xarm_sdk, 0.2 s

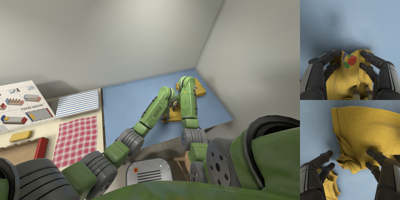R 498 -295 816, 1 -5 -100, -11 99 -5, 84, tips 18 -50 147, 18 50 147, -18 49 147, -18 -50 146. L 447 -153 802, 0 0 -100, 99 10 0, 44, tips 19 32 145, 18 -28 145, -18 -33 146, -18 33 146. Base. Head -8 56. Camera 103 -12 1534, 55 -8 -83, -14 -99 0
right.set_servo_cartesian([498.4, -295.2, 815.5, -177.1, 0.1, -173.9])
right.set_gripper_position(564)
right.move_thumb(18.4, -50.0, 146.7)
right.move_index(18.4, 49.7, 146.6)
right.move_middle(-18.4, 49.3, 146.5)
right.move_ring(-18.4, -49.7, 146.5)
left.set_servo_cartesian([446.7, -153.3, 801.8, -180.0, 0.3, 95.9])
left.set_gripper_position(298)
left.move_thumb(18.7, 32.2, 145.5)
left.move_index(18.4, -27.9, 145.2)
left.move_middle(-18.4, -32.8, 145.9)
left.move_ring(-18.4, 33.1, 145.9)
base.move(0.0, 0.0, 0.0)
head.move(-8.0, 56.0)

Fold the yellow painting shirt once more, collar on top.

right.set_servo_cartesian([498.5, -294.9, 809.5, -177.0, 0.2, -173.9])
right.set_gripper_position(567)
right.move_thumb(18.4, -50.4, 146.7)
right.move_index(18.4, 50.0, 146.6)
right.move_middle(-18.4, 49.7, 146.5)
right.move_ring(-18.4, -50.1, 146.5)
left.set_servo_cartesian([446.2, -152.8, 800.1, -179.9, 0.1, 95.9])
left.set_gripper_position(281)
left.move_thumb(18.7, 30.2, 146.5)
left.move_index(18.4, -27.7, 145.4)
left.move_middle(-18.4, -31.4, 145.9)
left.move_ring(-18.4, 30.1, 145.9)
head.move(-8.2, 56.0)
